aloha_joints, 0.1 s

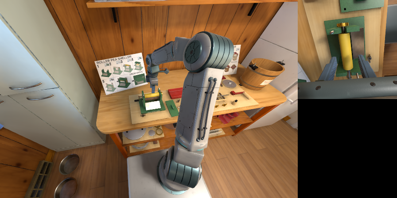R joints 27 28 36 102 -19 56 -73, 554 -1 197, 0 0 -100, -100 2 0, 48. Torso joints 492. Base. Camera 1 135 722, 66 -13 -74, -20 -98 0
[0.479, 0.483, 0.623, 1.784, -0.333, 0.978, -1.272, 0.43, 0.492, 0.000, 0.000, 0.000]

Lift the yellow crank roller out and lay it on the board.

[0.476, 0.489, 0.628, 1.778, -0.339, 0.980, -1.289, 0.43, 0.492, 0.000, 0.000, 0.000]
